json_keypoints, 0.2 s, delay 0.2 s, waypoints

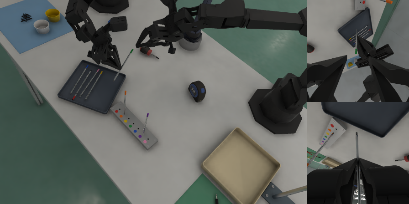R 417 -51 129, -25 59 -77, -73 -64 -25, 4. L 366 -2 232, 32 -63 -71, 87 -9 48, 43. Camera 785 295 713, -48 -25 -84, -63 77 14
{"right": {"points": [447.9, -122.2, 221.4, 426.1, -43.8, 132.4, 408.9, -59.0, 126.4]}, "left": {"points": [327.6, 73.5, 317.0, 393.9, -4.8, 247.3, 339.1, 0.7, 217.2]}}

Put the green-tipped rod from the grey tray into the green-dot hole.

{"right": {"points": [447.5, -121.4, 222.3, 424.7, -45.0, 132.0, 410.3, -57.8, 127.0]}, "left": {"points": [332.7, 65.3, 305.5, 390.6, -10.8, 229.8, 352.0, -6.7, 208.9]}}
